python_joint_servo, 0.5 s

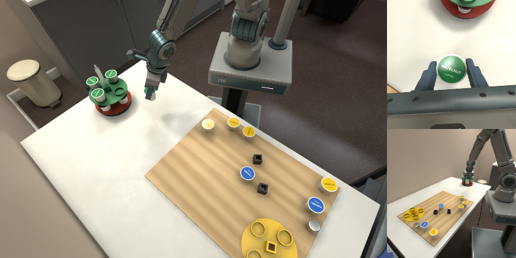R joints 14 22 -31 130 -5 13 40, 358 -326 141, 9 -36 -93, -97 -23 0, 49. Torso joints 484. Base. Camera 862 5 743, -52 -16 -84, -26 97 -3
arm.servo_j([0.245, 0.383, -0.544, 2.271, -0.088, 0.223, 0.694])
arm.gripper.move(0.049)
torso.move(0.484)
base.move(0.000, 0.000, 0.000)

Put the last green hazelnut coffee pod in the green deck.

arm.servo_j([0.875, 0.455, -0.112, 2.015, -0.023, 0.293, 0.156])
arm.gripper.move(0.046)
